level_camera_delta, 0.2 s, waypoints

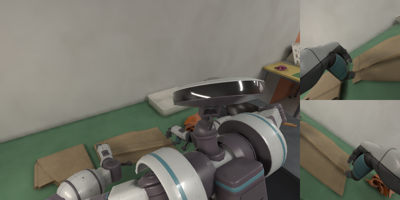R 165 900 962, -24 90 36, -52 -43 74, 31, tips 21 33 153, 30 84 155, 6 84 155. L -251 896 807, -28 84 47, 43 55 -72, 38, tips 21 -29 153, 30 -87 154, 6 -87 154. Base. Camera 962, 1 53 85, 100 -3 0

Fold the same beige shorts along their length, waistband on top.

R504491504489496493505t500498500i499502500m500502500 L502489492493500495505t500503500i500498500m500498500 B500500500
